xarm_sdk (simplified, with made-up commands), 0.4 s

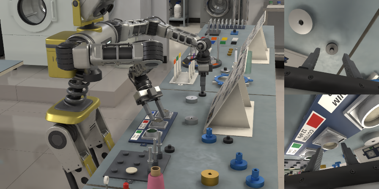R 317 10 868, 50 -36 -79, 58 81 0, 50. L 435 443 871, 0 0 -100, -21 98 0, 60. Base. Camera 768 -1701 1567, -27 91 -32, 96 28 -2
right.set_servo_cartesian([316.6, 9.6, 867.6, 179.9, 38.1, 144.2])
right.set_gripper_position(384)
left.set_servo_cartesian([434.7, 442.7, 870.6, -179.9, 0.0, -167.8])
left.set_gripper_position(464)
base.move(0.0, 0.0, 0.0)

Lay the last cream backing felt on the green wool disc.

right.set_servo_cartesian([317.4, -8.5, 892.0, 180.2, 36.3, 145.3])
right.set_gripper_position(385)
left.set_servo_cartesian([434.5, 442.3, 870.7, -179.9, 0.0, -167.8])
